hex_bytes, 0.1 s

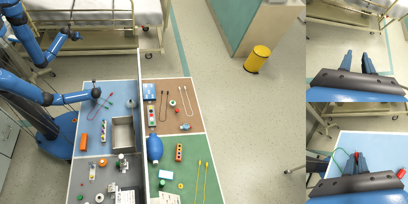R -433 1284 963, -29 69 66, 92 1 39, 13. L -634 1168 1476, 17 75 64, 98 -17 -7, 32. Base. Camera 1338, 4 83 55, 100 -4 0

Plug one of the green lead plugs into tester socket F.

80477381191E8256EBFFF800800800800800800AA0800800800
